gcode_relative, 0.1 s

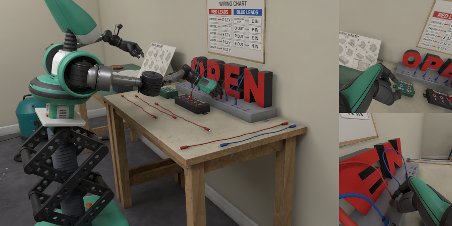R 779 -187 78, 70 10 -70, 15 -99 1, 0, tips 17 38 125, 17 54 126, 6 45 63, -10 42 56, -22 42 51. L 527 272 254, 34 -62 -71, -88 -48 0, 11, tips 15 -29 124, 15 -65 125, 6 -43 74, -10 -40 66, -21 -39 60. Base. Camera -256 -1699 578, 41 86 -31, 89 -45 -6

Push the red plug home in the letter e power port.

T1 G91 G1 X0.0 Y0.0 Z0.0 A0.0 B0.0 C0.0 S0.1
T2 G91 G1 X0.0 Y0.0 Z0.0 A0.0 B0.0 C0.0 S10.9
